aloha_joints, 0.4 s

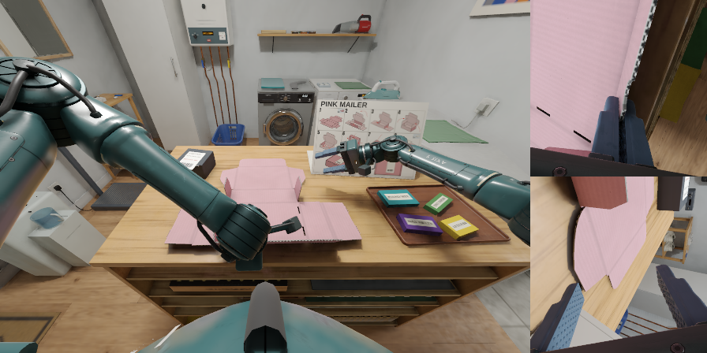R joints 74 47 -81 66 -41 51 1, 627 -205 115, 34 80 -49, -3 54 84, 70. L joints 108 12 -117 130 -115 74 35, 346 30 76, 43 0 -90, -90 -2 -43, 3. Torso joints 406. Base. Head 0 40. Camera 115 0 483, 77 0 -64, 0 -100 0
[1.892, 0.217, -2.042, 2.276, -1.999, 1.285, 0.604, 0.02, 1.287, 0.827, -1.422, 1.144, -0.711, 0.883, 0.023, 0.64, 0.406, 0.000, 0.000, 0.000, 0.001, 0.698]

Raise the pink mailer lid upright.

[2.052, 0.283, -1.891, 2.264, -1.746, 1.311, 0.447, 0.00, 1.218, 0.797, -1.448, 1.150, -0.662, 0.699, 0.243, 0.64, 0.406, 0.000, 0.000, 0.000, 0.001, 0.698]
